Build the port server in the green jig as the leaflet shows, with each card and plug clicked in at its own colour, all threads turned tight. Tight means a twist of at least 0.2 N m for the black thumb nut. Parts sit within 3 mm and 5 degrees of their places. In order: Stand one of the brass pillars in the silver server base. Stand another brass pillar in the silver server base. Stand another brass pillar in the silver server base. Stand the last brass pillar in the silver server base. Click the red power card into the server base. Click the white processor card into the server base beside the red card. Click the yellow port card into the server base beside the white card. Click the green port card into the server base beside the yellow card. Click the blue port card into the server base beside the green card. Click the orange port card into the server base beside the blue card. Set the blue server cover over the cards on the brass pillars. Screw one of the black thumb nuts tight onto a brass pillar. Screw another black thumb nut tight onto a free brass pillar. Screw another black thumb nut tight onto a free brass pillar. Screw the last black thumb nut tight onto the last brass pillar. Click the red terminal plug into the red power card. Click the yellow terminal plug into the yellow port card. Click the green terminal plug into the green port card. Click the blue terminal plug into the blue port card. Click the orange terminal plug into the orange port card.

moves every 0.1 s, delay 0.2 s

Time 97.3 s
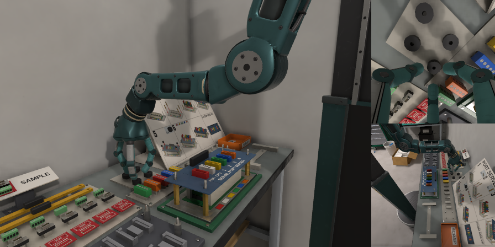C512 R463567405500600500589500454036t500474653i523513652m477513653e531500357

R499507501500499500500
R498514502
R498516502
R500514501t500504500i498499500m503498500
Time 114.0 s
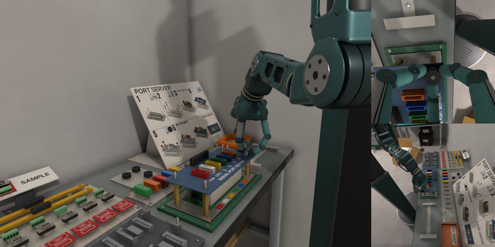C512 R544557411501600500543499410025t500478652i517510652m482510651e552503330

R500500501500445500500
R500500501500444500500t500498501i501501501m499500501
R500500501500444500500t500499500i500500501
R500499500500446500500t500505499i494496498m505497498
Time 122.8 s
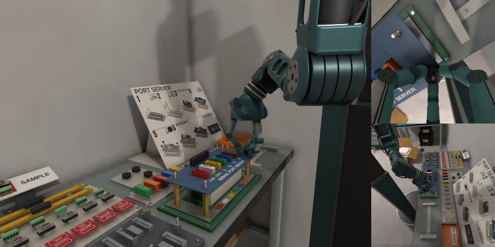C512 R543557411501600499590499457021t500481651i516510651m484509651e552504337

R500500499500549500500t500499500i501500500m499500500
R500499499501521500500t500499500m499501500
R500500499501485499500t500499500i501501500m498501500
R501501499500461499500
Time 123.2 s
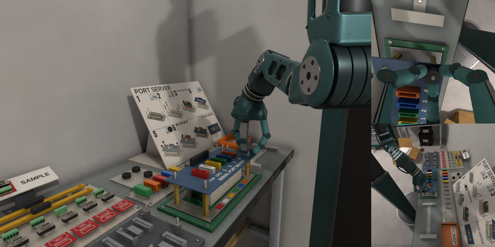C512 R543557411500600499540500408024t500479651i518510652m483510652e552503330

R500500500500449500500
R500500501500445500500
R500500501500445500500t500499501i501500501
R500500501500445500500
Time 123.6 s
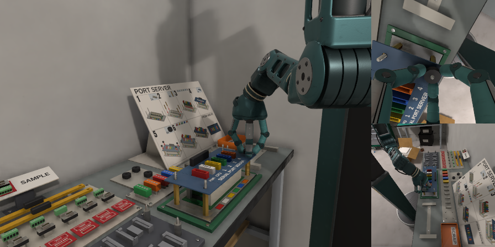C512 R543557411500600500585500447026t500478652i519511652m482511652e552504338

R501499501499446500500t500504499i494497498m506497498
R500500500499474500500t500509496i488493494m512493494
R500500500499512500500t500511495i486492493m514492493
R500500500500539500500
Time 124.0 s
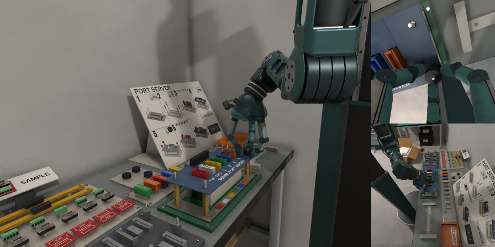C512 R544557412500600501598500521023t500480652i517510652m483510651e553503349

R500500499500551500500
R500499499500555500500
R499500500500555500500t500508497i490494495m511494495
R500500500501553500500t500504499i495497498m505497498
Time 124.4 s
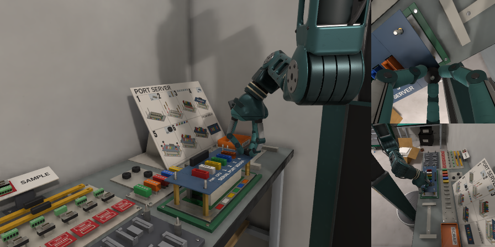C512 R544557411500600499593500463020t500481651i516509651m485509651e552504338

R500499500501551499500t500499500i499500500m500500499
R500499500501532499500t500499500i501501500m499500500
R500500500501496500500t500499500m499501500
R500500500500466500500
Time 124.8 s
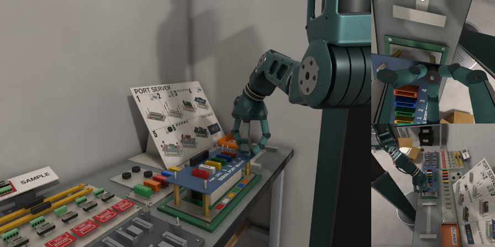C512 R544557411500600499542499409023t500479652i517510652m483510651e552503330

R500500501500451500500
R499500501500446500500t500500499
R500500500500445500500
R500500500500445500500t500498501i502501501m498501501
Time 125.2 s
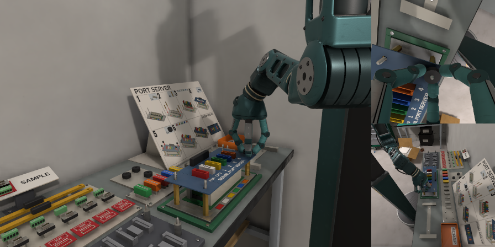C512 R544557411501600500581499442025t500478652i517510651m482510651e551504337

R500500500499444501500t500503500i496498499m504498499
R500500501499463501500t500508498i490494496m510494496
R500500501499502500500t500511496i486492493m514492493
R500500500500533499500t500507497i490494495m510494495
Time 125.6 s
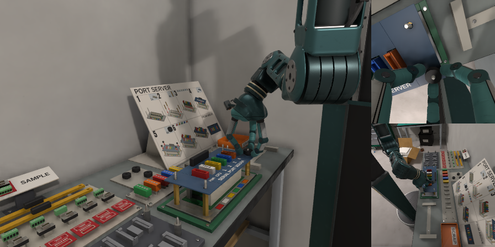C512 R544557411500600501598500518024t500479652i517510652m483510651e553503349

R500499500500548500500i490494495m511494495
R500499500500554500500m511494494
R500500500500555500500t500508496i488493494m512493494
R500500500501554500500t500505498i493496497m506496497
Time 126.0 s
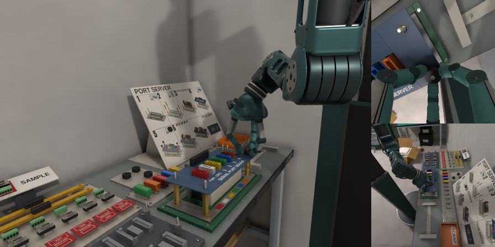C512 R544557411500600499595500469021t500480651i516509651m484509651e552504339

R500499500501551500500t500501500i499500500m501500500
R500499500501540500500t500499500i501500500m499500500
R500500500501507500500t500498500i501501500m499501500
R501500500500474500500i501501500
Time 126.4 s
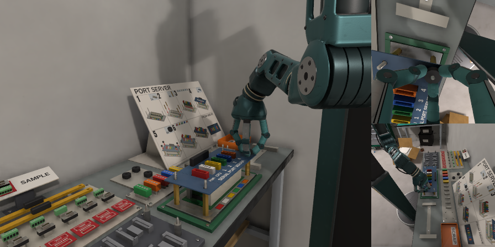C512 R543557411500600500546500411023t500480652i517510652m483510652e552503329

R501500500499455500500
R500500501500447500500
R499500501500445500500
R500500500500445500500t500501501i498499501m501499501
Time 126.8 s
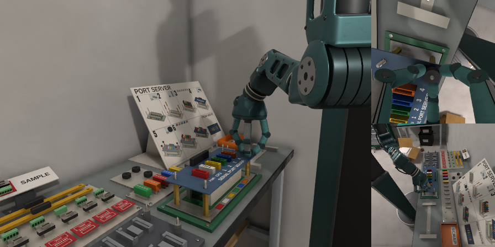C512 R544557411501600500577499437026t500478652i518510652m482510652e551504336

R500500500500444500500t500503501
R500500500499450501500t500501500i498499499m502499499
R500500500499471501500t500504497i492495495m507496496
R500500500499490500500t500509495i487492492m512493493
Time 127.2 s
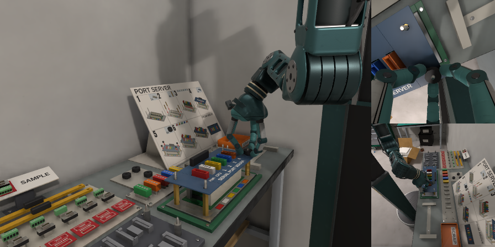C512 R544557411500600501599499514024t500479653i518510653m483510653e553503349

Rt500506497i492495496m508495496
hold
hold
R500499500500504500500
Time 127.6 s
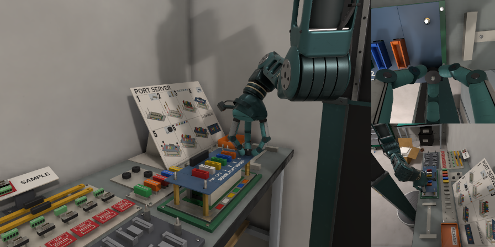C512 R544557411500600500595500531022t500480651i516510651m484509651e553503351

R500499500500522500500
R500499500500541500500
R500499499501551500500
R500499499501554500500t500506498i492495496m509494496
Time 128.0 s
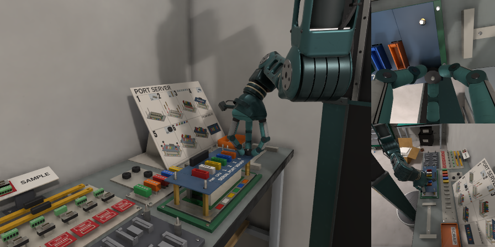C512 R544557412500600500600500509022t500480651i516509651m484509651e553504346

R500499499500556500500t500507497i490494495m510494495
R500499499500555500500t500506498i492495496m508495496
R500499499500551499500t500502499i497498499m503498499
R500499499500547499500t500499500i501500500m499500500
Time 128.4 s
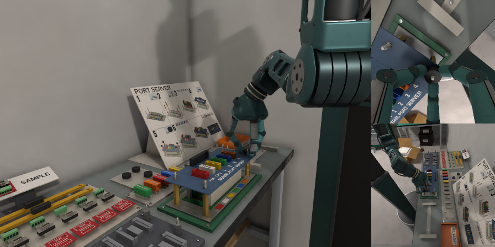C512 R544557411500600499574499433021t500480651i516509651m484509651e551503333

R500499500501522500500t500499500i501501500m499501500
R500500500501484500500t500499500i501501500
R500501499500459499500
R500500500500449499500m499500500
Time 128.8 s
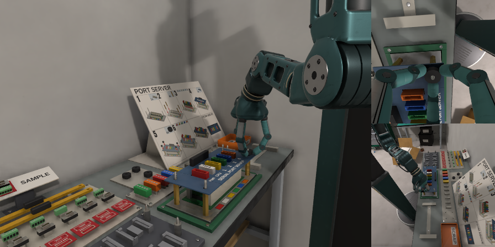C512 R543557411500600500538500407025t500478652i518511652m483510652e552503330

R500500501500445500500
R501500501500444501500i501501500m498501500
R501500501500445501500t500503501m501499501
R500500501500445500500
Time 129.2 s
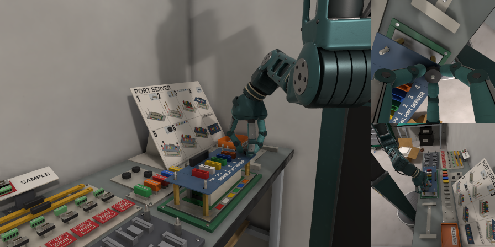C512 R544557411501600500592499460026t500478652i519511652m482510652e552504340

R500500500499465500500t500501500i497498499m502499499
R500500500499507500500t500505497i491495496m508495496
R501500500500540499500t500509495i485492493m513492492
R500500499500553500500t500508496i488493495m512493494
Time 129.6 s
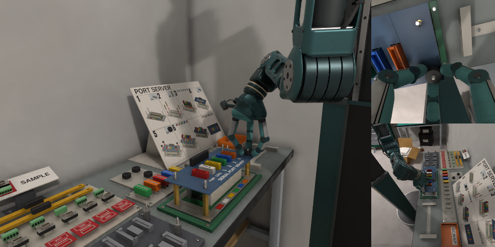C512 R543557412500600500598500518024t500480652i518510652m483510652e553504348

R500499499500555500500t500506497i491495496m510494495
R500499499500555500500t500507497i490494496m511493495
R500499500500554500500t500504498i494497497m506496497
R500499500501550499500t500501500i499500500m501500500
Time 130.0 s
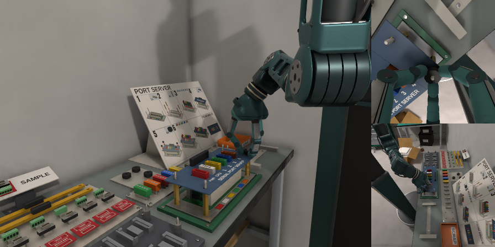C512 R544557411500600499582499443021t500480651i516509651m484509651e551504335

R500499500501541499500t500499500i501501500m499501500
R500499500501508500500i502501500m499501500
R500500500500472500500t500500499m499501499
R500501500500453500500
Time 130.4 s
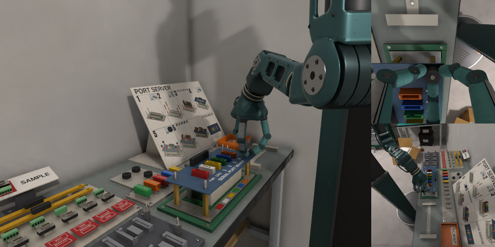C512 R544557411500600499533499406024t500478652i517510652m483510652e552503329

R500500500500447500500
R500500501500445500500
R500500501500444501500t500497501i502501501m499501501
R500500500500445501500t500499501i500500501
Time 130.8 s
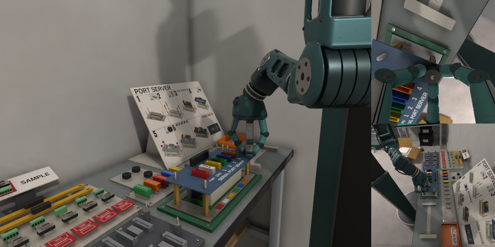C512 R544557411501600500586499449026t500478651i518511652m482510651e552504338

R500499500500448500500t500504499i494497498m505497498
R500499501499481500500t500500501i499500500m500500501
R500500500499524500500t500501501m499500501
R500500499500548500500t500503499i495497498m504498499
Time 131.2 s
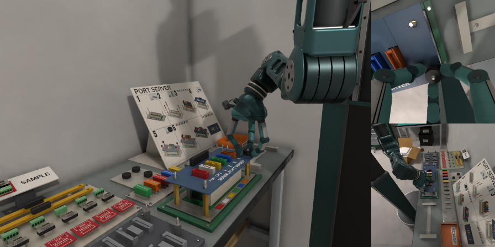C512 R544557412500600501598500521024t500479651i517510652m483510651e553503349

R500500498500554500500t500508496i489494495m510494495
R500500499500555500500t500510495i486492493m514492492
R500500500500555500500t500508497i489494495m510494495
R501500500501553500500t500503499i495497498m503498499
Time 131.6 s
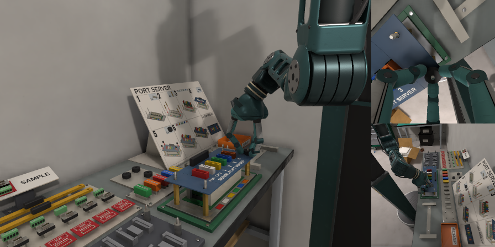C512 R544557411500600499589499454021t500480651i516509651m484509651e551504337

R501500499501549499500t500499501i501500500m499501501
R499499499501529500500t500498500i502501500m499501500
R499499500501492500500t500498500i503501500m498501500
R500500500500464499500
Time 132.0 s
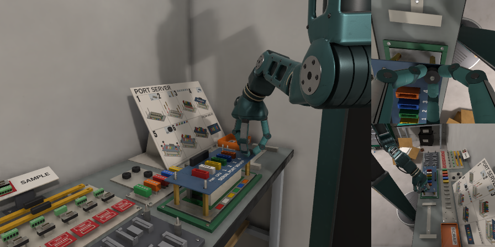C512 R544557411500600499536499407023t500479652i516510652m483510652e552503329

R500501501500451499500
R500500502500446500500
R500499501500444501500
R500500500500444501500t500503501i499499501m502499501
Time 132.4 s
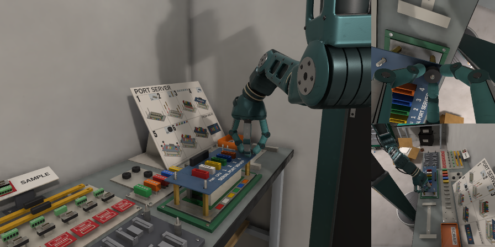C512 R543557411501600500578499438027t500477652i519511651m482511652e551504336

R500500500500445500500t500501500i499499500m501499500
R500500501500452500500t500505498i494496497m506496497
R500500501499472500500t500511496i486492494m513492494
Rt500511495i485491493m515492493
